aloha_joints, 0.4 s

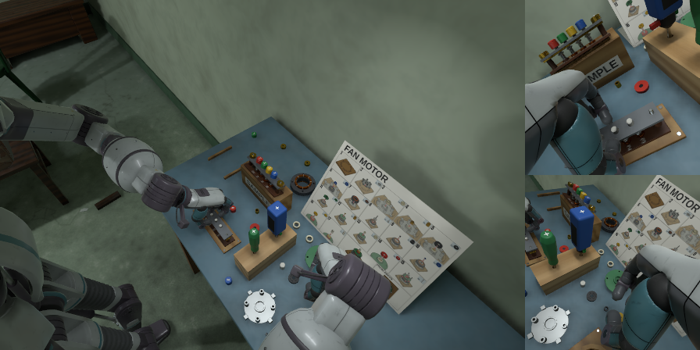R joints 22 43 0 109 69 -98 -12, 534 -360 201, -30 7 -95, 77 61 -20, 8, tips 24 38 133, 26 78 136, 9 54 92. L joints 39 35 -73 126 4 -92 81, 452 13 51, 0 -3 -100, -100 -9 0, 13, tips 24 -34 134, 26 -80 136, 9 -55 79. Torso joints 563. Base. Camera 286 -554 999, 32 53 -79, 84 -55 -2
[0.687, 0.616, -1.273, 2.206, 0.066, -1.611, 1.418, 0.11, 0.024, -0.034, 0.134, 0.026, -0.080, 0.136, 0.009, -0.055, 0.079, 0.388, 0.744, 0.009, 1.907, 1.204, -1.704, -0.202, 0.06, 0.024, 0.038, 0.133, 0.026, 0.078, 0.136, 0.009, 0.054, 0.092, 0.563, 0.000, 0.000, 0.000]

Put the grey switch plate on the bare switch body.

[0.677, 0.616, -1.278, 2.192, 0.054, -1.593, 1.420, 0.00, 0.024, -0.042, 0.131, 0.027, -0.072, 0.132, 0.009, -0.055, 0.079, 0.388, 0.744, 0.009, 1.907, 1.204, -1.704, -0.202, 0.06, 0.024, 0.038, 0.133, 0.027, 0.078, 0.136, 0.009, 0.054, 0.092, 0.563, 0.000, 0.000, 0.000]
